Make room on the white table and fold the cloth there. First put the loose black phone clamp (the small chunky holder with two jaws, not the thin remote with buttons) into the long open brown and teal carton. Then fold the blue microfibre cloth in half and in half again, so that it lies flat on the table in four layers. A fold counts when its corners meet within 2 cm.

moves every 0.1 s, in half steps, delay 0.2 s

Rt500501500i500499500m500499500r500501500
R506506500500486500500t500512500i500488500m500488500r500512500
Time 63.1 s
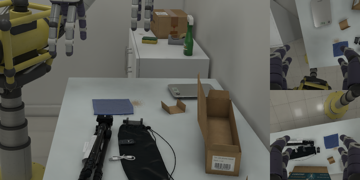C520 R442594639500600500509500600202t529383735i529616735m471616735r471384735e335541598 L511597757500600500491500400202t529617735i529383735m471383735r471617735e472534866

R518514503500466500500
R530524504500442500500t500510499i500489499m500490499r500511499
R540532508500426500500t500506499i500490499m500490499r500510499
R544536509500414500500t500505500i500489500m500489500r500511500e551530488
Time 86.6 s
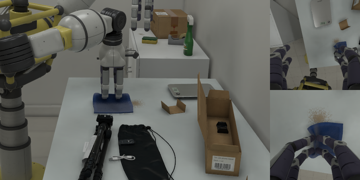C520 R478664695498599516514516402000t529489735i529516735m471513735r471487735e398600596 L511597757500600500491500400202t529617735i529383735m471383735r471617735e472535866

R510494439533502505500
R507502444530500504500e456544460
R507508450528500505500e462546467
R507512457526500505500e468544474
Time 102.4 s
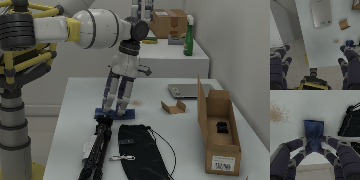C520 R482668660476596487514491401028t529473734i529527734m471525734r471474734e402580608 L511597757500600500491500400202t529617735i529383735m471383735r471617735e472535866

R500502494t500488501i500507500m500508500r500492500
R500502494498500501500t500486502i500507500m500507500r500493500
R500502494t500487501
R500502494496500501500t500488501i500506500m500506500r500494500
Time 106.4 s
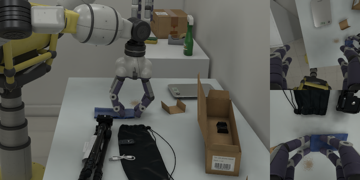C520 R499671664495600500400495492040t529467734i529532734m471532734r471468734e400570612 L511597757500600500491500400202t529617735i529383735m471383735r471617735e472535866

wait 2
Rt500504500i500496500m500496500r500505500
hold
Rt500504500i500495500m500496500
Rt500504500i500496500m500496500r500505500
R500506500t500504500i500496500m500496500
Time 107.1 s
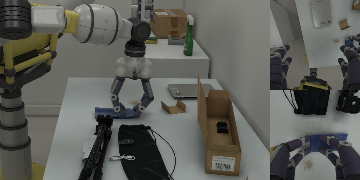C520 R499671664494600500400494492033t529471734i529529734m471529734r471472734e400570612 L511597757500600500491500400202t529617735i529383735m471383735r471617735e472535866

Rt500504500i500496500m500496500r500505500
R499504498t500504500i500496500m500496500r500505500
Rt500504500r500505500
Rt500504500i500496500m500496500r500505500
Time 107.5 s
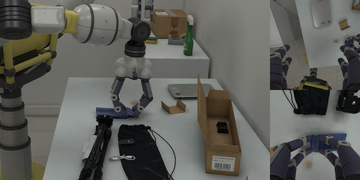C520 R499671664494600500400494492023t529476734i529525734m471525734r471477734e400570612 L511597757500600500491500400202t529617735i529383735m471383735r471617735e472535866

Rt500504500i500502501m500497501r500505500
Rt500504500m500497501r500505500
Rt500504501m500496501r500505500
Rt500504500m500495500r500506500
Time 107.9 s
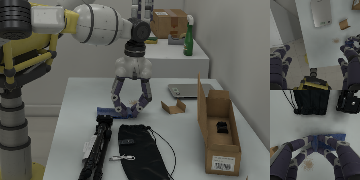C520 R499671664495600500400494492016t529482734i529523734m471522735r471483735e400570612 L511597757500600500491500400202t529617735i529383735m471383735r471617735e472535866

Rt500505500m500494500r500506500
Rt500506500m500494500r500507500
R500504500t500505500m500499499r500507499
Rt500506499r500509498
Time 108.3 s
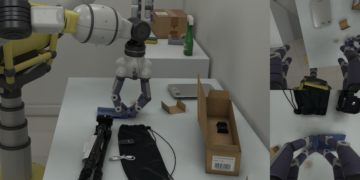C520 R499671664495600500400495492012t529487735i529524734m471520736r471486736e400570612 L511597757500600500491500400202t529617735i529383735m471383735r471617735e472535866

Rt500506499r500504498
Rt500507497i500490497m500488496r500512495
Rt500515492i500477491m500474490r500525488
Rt500522488i500465485m500463483r500536481
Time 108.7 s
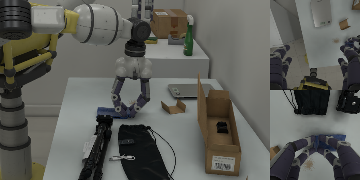C520 R500671664495600500400495492009t529492735i529526735m471521735r471490735e400570612 L511597757500600500491500400202t529617735i529383735m471383735r471617735e472535866

Rt500521489i500464484m500463482r500536480
hold
Ri500466485m500463483
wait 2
R498494499500500492500
R491480498500502484500
R481468499502502477500
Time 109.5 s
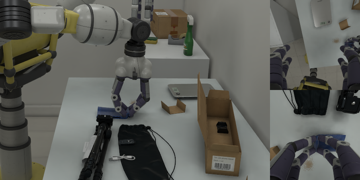C520 R499671664495600500400495492003t529495732i529524734m471519734r471491735e399570612 L511597757500600500491500400202t529617735i529383735m471383735r471617735e472535866

R473462499503502472500
R462462496502502470500
R451466497502504470500
R441472498504504470500
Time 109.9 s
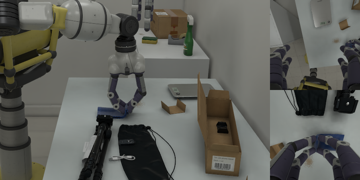C520 R496665664512599500401512493003t529495732i529523734m471519734r471491735e384564603 L511597757500600500491500400202t529617735i529383735m471383735r471617735e472535866

R437480497504502470500e391490443
R439490496505502472500e394498448
R441498498505502474500
R448506498503502474500
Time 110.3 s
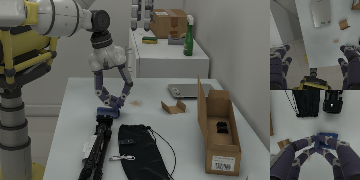C520 R485659664534594500406534496003t529495733i529523734m471518734r471491735e362561591 L511597757500600500491500400202t529617735i529383735m471383735r471617735e473535866

R455510496504502476500
R462516498504502478500
R470518498504502478500
R479520500503500481500e460530474
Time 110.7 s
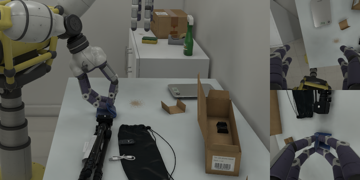C520 R476660663552585501415552498003t529495733i529523734m471518734r471490735e346566583 L511597757500600500491500400202t529617735i529383735m471383735r471617735e472535866

R487516499503500482500e469526479
R494508500
R498506501501500498500
hold
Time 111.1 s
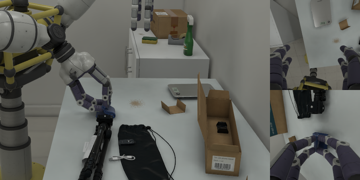C520 R473663663564577502423564500003t529494733i529522734m471517734r471490736e339571578 L511597757500600500491500400202t529617735i529383735m471383735r471617735e472535866

hold
R500498500499502498500t501519490m500466484
Rt501511494i500475490m500474489r500525486
Rt501496499i500488497m500491496r500505495
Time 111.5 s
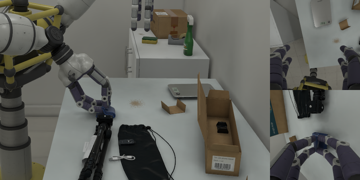C520 R473663663564577502423564500003t529494733i529522734m471517734r471490736e340571578 L511597757500600500491500400202t529617735i529383735m471383735r471617735e472535866

Rt501486501i500498500m500503500r500490498
Rt500485502i500500501m500505501r500489499
Rt500488502i500502501m500506502r500490500
Rt500495501m500504501
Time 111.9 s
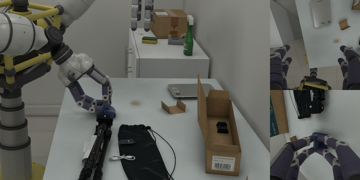C520 R473663663564576502424564501011t530484734i529520734m471518734r471484734e340571578 L511597757500600500491500400202t529617735i529383735m471383735r471617735e472535866

Rt500501500i500501500m500501500r500499500
Rr500501500
hold
hold
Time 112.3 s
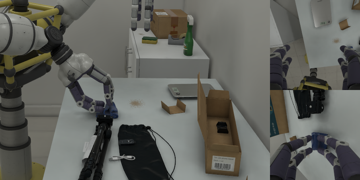C520 R473663663564576502424564501019t529477735i529522735m471523735r471477734e340571578 L511597757500600500491500400202t529617735i529383735m471383735r471617735e472535866

hold
R489494499t500498500i500502500m500501500r500499500
R479488498499500504500
R472480497498500517500
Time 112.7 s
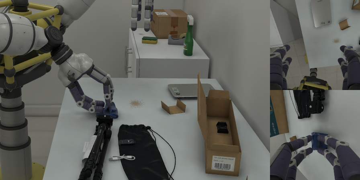C520 R473663663564576502424564501018t529478735i529522735m471522735r471478734e339571578 L511597757500600500491500400202t529617735i529383735m471383735r471617735e472535866

R477476498499500534500r500499500
R488472501499500548500e548436547
R501472502499500556500e581436559
R519480507497500557500e612446567
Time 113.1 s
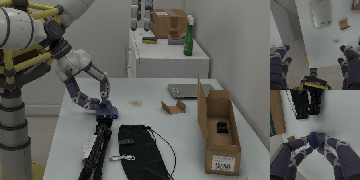C520 R467659662553585502415553500022t529476735i529524735m471523735r471477734e340564582 L511597757500600500491500400202t529617735i529383735m471383735r471617735e472535866

R532490510497500557500e632462571
R537500513497500549500e629478570
R532504510498500538500e606490560
R521504507497500526500
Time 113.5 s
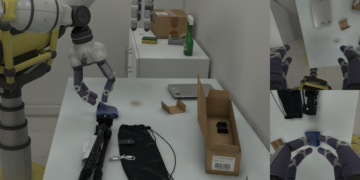C520 R469656664517599501401517500022t529476735i529524735m471523735r471476734e364557595 L511597757500600500491500400202t529617735i529383735m471383735r471617735e472534866

R509502504497500513500
R503500503
hold
hold
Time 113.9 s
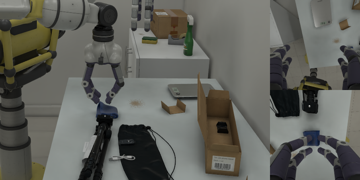C520 R472657665499600501400499499022t529476735i529524735m471523735r471476734e374556601 L511597757500600500491500400202t529617735i529383735m471383735r471617735e472535866

hold
R502518499t500503499i500496499m500496499r500503499
R502534499t500509497i500487495m500487495r500512496
R499546498t500503499i500495498m500495498r500504499
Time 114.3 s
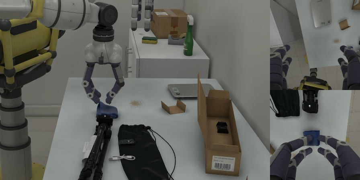C520 R472657665500600500400500499022t529476735i529524735m471523735r471476734e374557601 L511597757500600500491500400202t529617735i529383735m471383735r471617735e472535866

R500542500t500508497i500488496m500487495r500512496
R498534501t500499501i500501501m500501501r500499501
R500526500t500505498i500493498m500493498r500508497
R500520500t500498501i500503502m500503502r500498502
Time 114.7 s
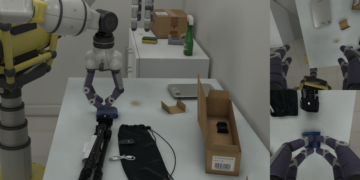C520 R472666665500600500400500500002t529485732i529512731m471512731r471487731e376560600 L511597757500600500491500400202t529617735i529383735m471383735r471617735e472535866

R500518500t500501500i500499500m500499500r500502500
Rm500500501r500500501
R500506500t500500501i500500501m500500501r500500501
Rt500499501i500502501m500502501r500498501
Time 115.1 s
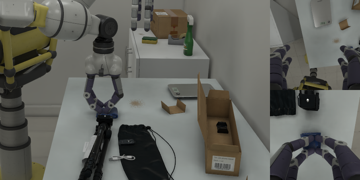C520 R472669665500600500400500500002t529485732i529512731m471512731r471488732e376561599 L511597757500600500491500400202t529617735i529383735m471383735r471617735e472535866

R500506500t500498501i500502501m500502501r500497501
R500504500i500503502m500503502r500496502
R500496500t500498501i500503502
R500484500t500498501m500503502r500496502e498488507
R500470500t500496502i500503501m500505502r500495502e494484508
R499460498t500495501i500506501m500507501r500493501e490482507
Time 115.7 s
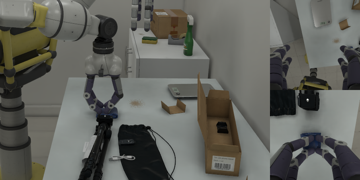C520 R472668665500600500400500500005t529484733i529515734m471513733r471486733e376561599 L511597757500600500491500400202t529617735i529383735m471383735r471617735e472535866

R500466484t500494501i500508501m500508501r500493501
R499478465m500506500
R496494449r500497500
R497504443
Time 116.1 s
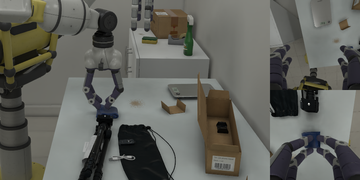C520 R472662663501600500400501499018t529478735i529521735m471521735r471479734e373559599 L511597757500600500491500400202t529617735i529383735m471383735r471617735e472535866

R496508449r500499500
R496508457
R499504473
R500504485
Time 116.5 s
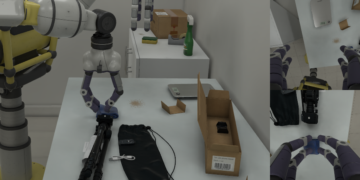C520 R471662653500600501400500499021t529477735i529523735m471523734r471477734e369561595 L511597757500600500491500400202t529617735i529383735m471383735r471617735e472535866

R501502496
hold
hold
R499510498498500494500i500499500
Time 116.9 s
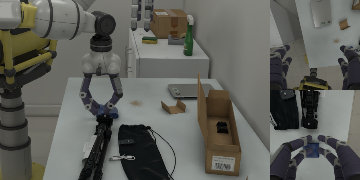C520 R471663649500600500400500499021t529477735i529523735m471523734r471477734e368563593 L511597757500600500491500400202t529617735i529383735m471383735r471617735e472535866

R501522498499500488500e478502487
R499526498500500485500e472504483
R499522498501500487500e475506484
R500516500
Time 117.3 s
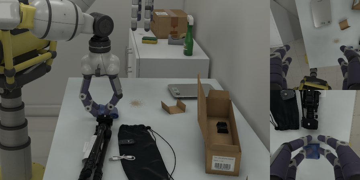C520 R471666649505600499400505499020t529477735i529523735m471523734r471477734e365563591 L511597757500600500491500400202t529617735i529383735m471383735r471617735e472535866

R500514500501500498500
R500512500
R500510500r500501500
R500508500
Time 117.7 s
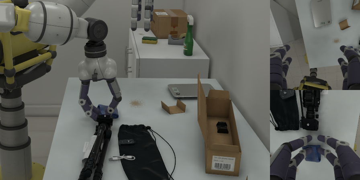C520 R472669649510600500400510500020t529477735i529522735m471523734r471477734e363564590 L511597757500600500491500400202t529617735i529383735m471383735r471617735e472535866

Rm500500501
hold
hold
R500504500499500496500
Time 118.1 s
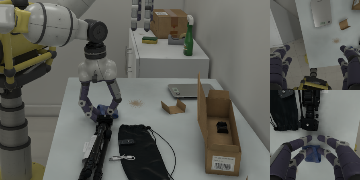C520 R471670649510600500400510500020t529477735i529522735m471522734r471477734e363565589 L511597757500600500491500400202t529617735i529383735m471383735r471617735e472535866

R498502501498500494500t500501499i500499499
R496502499500500494500t500504499i500495498m500496499r500504499
R494504500500500494500t500505500i500496500m500497500r500504500
R494504500500500494500t500505498i500492497m500492497r500508497
R494502500498500494500t500503501i500498501m500497501r500503501
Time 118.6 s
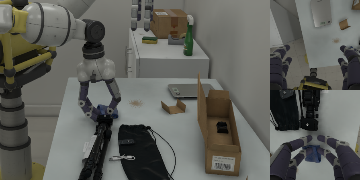C520 R471670649514599501401514500015t529479734i529520734m471520734r471479734e360565588 L511597757500600500491500400202t529617735i529383735m471383735r471617735e472535866

R494502500499500496500t500503499i500497499m500497499r500504499
R494502500499500496500t500509497i500488496m500488496r500513495
Rt500502499i500497499m500498499r500504498
R498504501499500498500t500505498i500492497m500491497r500511496
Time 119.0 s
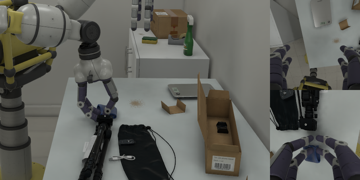C520 R470669649518598500402518500005t529484734i529515733m471515733r471482734e357565587 L511597757500600500491500400202t529617735i529383735m471383735r471617735e472535866

Rt500498501i500502501m500500501r500501500
Rt500503499i500495498m500493498r500508497
Rt500506498i500490497m500488496r500513495
R500502500500500500500t500497502i500504502m500502501r500499501
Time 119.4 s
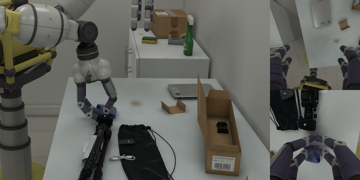C520 R470670649519598500402519500000t529487733i529511732m471513733r471484733e356566586 L511597757500600500491500400202t529617735i529383735m471383735r471617735e472535866

R498496501500500492500i500507503m500504502
R496492499500500484500m500505502r500500501
R491490498500500477500m500504502r500500501
R489490499501500473500r500501501
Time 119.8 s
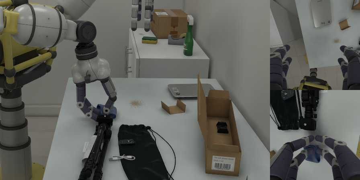C520 R470669649524597500403524500005t529484734i529515734m471515734r471483734e353566585 L511597757500600500491500400202t529617735i529383735m471383735r471617735e472535866

R485492500500500471500e428516472
R482496501500500471500m500499500r500501500e428520472
R482498501501500473500e434530471
R484502500501500475500r500500499e443550466
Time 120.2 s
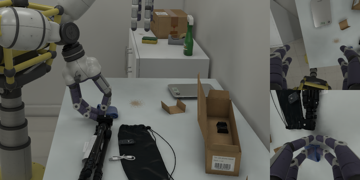C520 R468667649541591500409541500007t529484735i529516734m471518735r471484735e343568580 L511597757500600500491500400202t529617735i529383735m471383735r471617735e473535866

R487502499501498481500e458554470
R492502500501498489500e473544476
R496500501501500496500
hold
